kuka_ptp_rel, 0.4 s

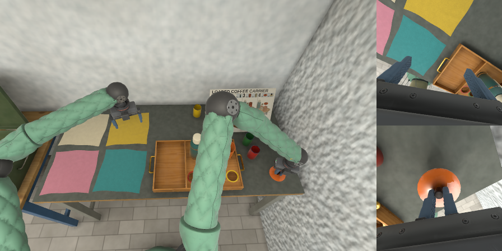R joints 127 22 106 112 -116 -52 -82, 306 -852 900, 0 0 -100, -62 -79 0, 16. L joints 105 14 -85 90 104 -98 78, 737 -146 1127, 0 0 -100, 0 -100 0, 110. Torso joints 573. Base. Camera 120 -213 1902, 53 -22 -82, -34 -94 3

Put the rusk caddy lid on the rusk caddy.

R: PTP_REL {A1 0.90, A2 -5.64, A3 -2.77, A4 1.32, A5 -2.34, A6 -4.25, A7 3.30}
R: GRIP(0.4)
L: PTP_REL {A1 -0.01, A2 -0.05, A3 -0.01, A4 -0.10, A5 0.00, A6 -0.01, A7 -0.05}
